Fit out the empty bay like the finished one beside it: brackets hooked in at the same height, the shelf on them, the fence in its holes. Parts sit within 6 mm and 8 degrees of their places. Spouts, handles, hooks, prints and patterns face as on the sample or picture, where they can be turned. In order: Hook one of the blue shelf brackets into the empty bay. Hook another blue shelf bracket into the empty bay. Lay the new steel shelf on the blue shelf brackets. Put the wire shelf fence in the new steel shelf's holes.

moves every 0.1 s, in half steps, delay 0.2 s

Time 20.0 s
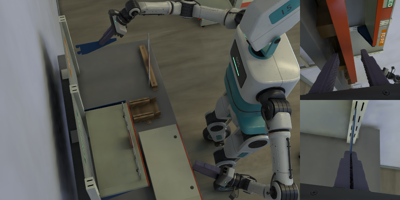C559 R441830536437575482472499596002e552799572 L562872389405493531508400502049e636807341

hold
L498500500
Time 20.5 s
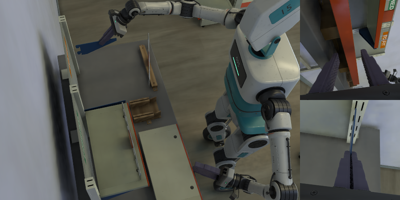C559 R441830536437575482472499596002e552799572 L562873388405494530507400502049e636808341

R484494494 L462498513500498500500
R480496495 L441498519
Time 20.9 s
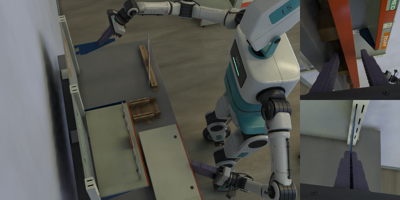C559 R439829535437576481472500596002e550798569 L554873391404494529507400502049e634810342

R484498496 L450496514
R491498496 L463498509
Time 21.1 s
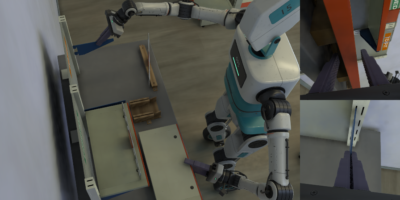C559 R437829535437576482472500596002e549797567 L547872393404494529507400502049e632811342

L471498509
L485498506
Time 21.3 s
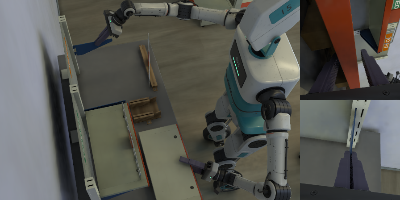C559 R436830534437576482472500596002e549797566 L543872394405494529507400502049e630812343

hold
hold
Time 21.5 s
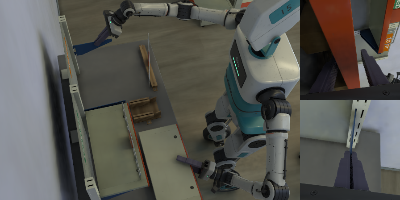C559 R436829534437575482472500596002e549797566 L541872395404494529507400502049e630813343

hold
hold
hold
L502500500
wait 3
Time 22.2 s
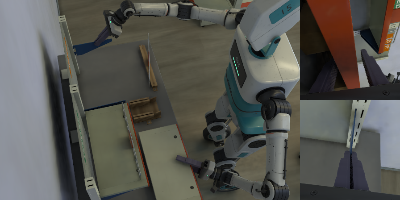C559 R436829534437575482472500596002e549797566 L541872395404494529507400502049e630813343

R489498497
R478498493500500500500
R482506494500500498500
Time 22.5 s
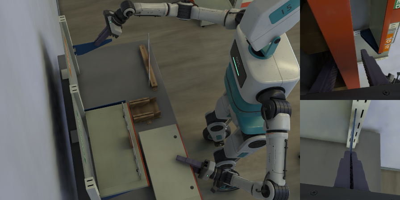C559 R435829534437575482472500596002e548796565 L541872395404494529507400502049e630813343

R495518497
R498516499
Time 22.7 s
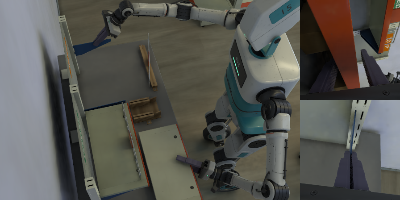C559 R433830534438576482472501596002e546795562 L541872395404494529507400502049e630813343

R498516499501500504500
R498510499500500502518 L500502498500500500463
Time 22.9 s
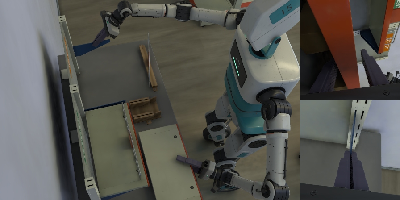C559 R433831534437576481472501596002e547796562 L541872395404494529507400502049e630813343

L500500500
hold
